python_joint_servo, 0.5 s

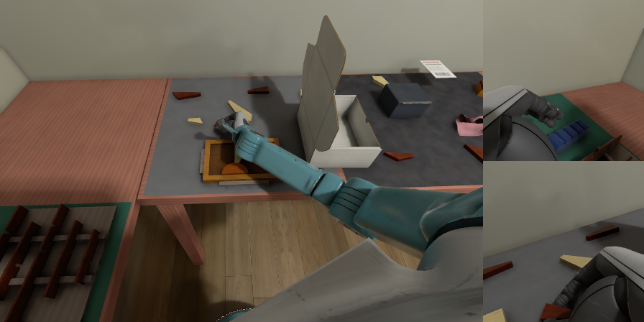R joints 31 19 -30 74 -21 -38 124, 667 -231 12, 70 45 -56, 55 -84 1, 8, tips 17 30 124, 16 63 125, 6 44 74. L joints -40 30 46 133 65 -41 52, 359 421 159, 58 -58 -57, -71 -71 0, 96, tips 15 12 123, 21 -106 124, 4 -106 125. Torso joints 304. Base. Head -27 53. Camera 135 -34 552, 54 -28 -79, -46 -89 0
right.servo_j([0.545, 0.331, -0.530, 1.286, -0.374, -0.657, 2.170])
right.gripper.move(0.008)
right.move_thumb(0.017, 0.030, 0.124)
right.move_index(0.016, 0.063, 0.125)
right.move_middle(0.006, 0.044, 0.074)
left.servo_j([-0.692, 0.521, 0.810, 2.315, 1.133, -0.708, 0.912])
left.gripper.move(0.096)
left.move_thumb(0.015, 0.012, 0.123)
left.move_index(0.021, -0.106, 0.124)
left.move_middle(0.004, -0.106, 0.125)
torso.move(0.304)
base.move(0.000, 0.000, 0.000)
head.move(-0.476, 0.919)

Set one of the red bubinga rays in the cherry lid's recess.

right.servo_j([0.545, 0.330, -0.530, 1.283, -0.376, -0.657, 2.171])
right.gripper.move(0.000)
right.move_thumb(0.015, 0.036, 0.123)
right.move_index(0.016, 0.056, 0.124)
right.move_middle(0.006, 0.044, 0.072)
left.servo_j([-0.691, 0.521, 0.810, 2.315, 1.133, -0.708, 0.913])
